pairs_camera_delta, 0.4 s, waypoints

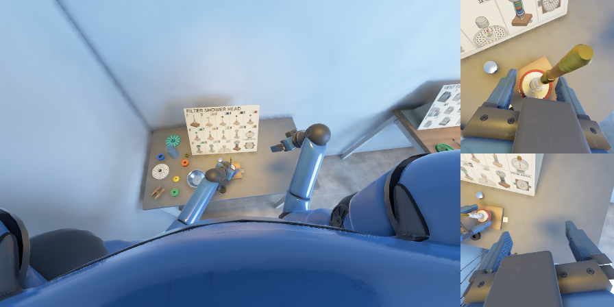R 245 -41 742, -20 9 98, 89 -40 22, 94. L 6 78 907, 36 -11 93, 83 49 -26, 70. Base. Camera 905, 0 -48 -88

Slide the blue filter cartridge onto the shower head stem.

R: position x=+0 y=+0 z=+0 | L: position x=-40 y=+17 z=-32 rotation rx=-0.1 ry=+0.0 rz=-0.8 grip=-5 | base forward=+0 left=+0 turn_left=+0.0
